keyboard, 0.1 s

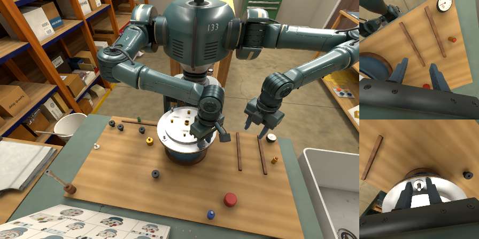R 85 508 351, 0 100 1, -77 0 -64, 31. L 279 502 398, 0 100 0, 65 0 -76, 49. Base. Camera 676, -1 74 68, 100 1 0

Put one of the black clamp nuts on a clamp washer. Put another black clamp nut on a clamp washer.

R> r6 w1 q1 z17
